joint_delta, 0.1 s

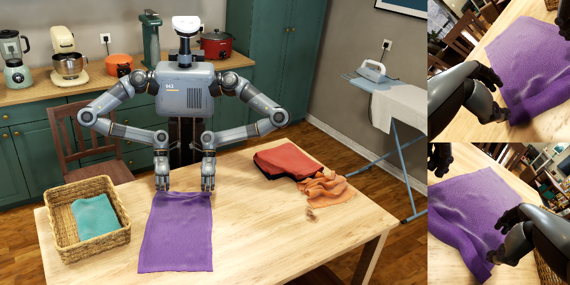R joints 40 60 -100 137 -8 -77 103, 345 -82 844, 1 -1 -100, 99 11 0, 47, tips 17 15 124, 26 79 125, 6 78 125, -15 79 121. L joints 45 64 -107 138 -8 -79 113, 345 110 845, 1 0 -100, -100 -2 -1, 47, tips 17 -15 123, 26 -78 125, 6 -79 125, -15 -78 121. Torso joints 706. Base. Camera 1690 103 1915, -85 3 -53, 1 100 3

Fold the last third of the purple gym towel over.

R507506511509516498493500t500500500i500500500m500500500r500500500 L508509509510513501491499t500501500i500500500m500500500r500499500 B500500500
